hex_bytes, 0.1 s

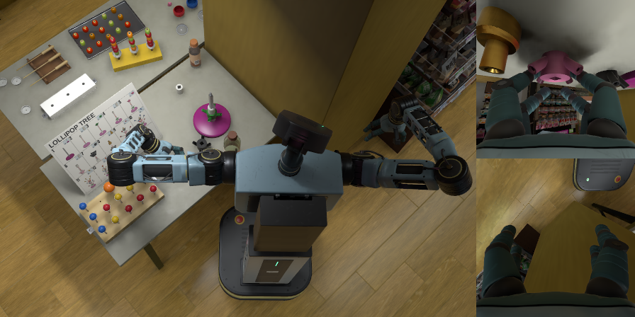R 577 1654 765, 0 100 0, -100 0 1, 112, tips 19 -66 131, 19 66 131, -19 66 131, -19 -66 131. L -181 1859 723, 64 73 -21, 32 0 95, 37, tips 19 26 131, 19 -27 131, -19 -16 130, -19 16 130. Base. Camera 1897, 2 93 37, 100 -3 0

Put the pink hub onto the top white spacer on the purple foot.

8008008008008008000008008008008008008008008008008008008008028047FA800800800D338007AA7BB80087178E80086A79780079079D800800800
